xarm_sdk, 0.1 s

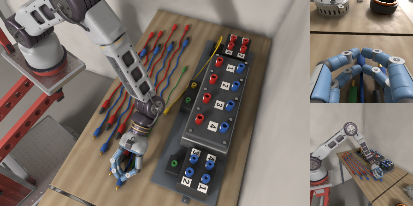R 142 -600 36, -82 -21 -54, -29 95 8, 0, tips 18 -9 143, 18 7 142, -18 7 142, -18 -7 143. Base. Camera 30 -827 852, 41 34 -85, 64 -77 1
arm.set_servo_cartesian([141.7, -599.6, 35.7, 171.6, -56.8, -155.8])
arm.set_gripper_position(2)
arm.move_thumb(18.4, -9.2, 143.4)
arm.move_index(18.4, 7.2, 142.2)
arm.move_middle(-18.4, 7.5, 142.3)
arm.move_ring(-18.4, -7.1, 142.5)
base.move(0.0, 0.0, 0.0)

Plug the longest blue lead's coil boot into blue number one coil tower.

arm.set_servo_cartesian([141.7, -599.6, 29.7, 171.5, -56.8, -155.7])
arm.set_gripper_position(71)
arm.move_thumb(18.4, -16.2, 146.4)
arm.move_index(18.4, 16.2, 146.2)
arm.move_middle(-18.4, 16.5, 146.3)
arm.move_ring(-18.4, -16.1, 146.5)
base.move(-0.1, 0.0, 0.0)
